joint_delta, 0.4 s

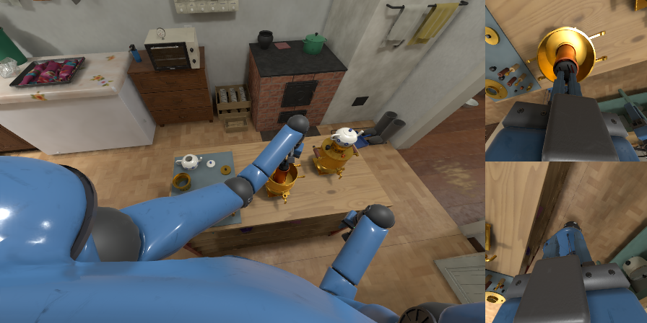R joints 26 -5 112 0 -103 6, 386 -363 170, 7 -3 -100, -52 -85 -1, 32. L joints -28 41 66 0 -107 20, 593 -60 281, 1 -1 -100, -14 -99 0, 11. Torso joints 830. Base. Head 14 56. Camera 100 18 945, 55 14 -83, 25 -97 0

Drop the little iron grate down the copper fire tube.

L500490449500561500490 B500500500
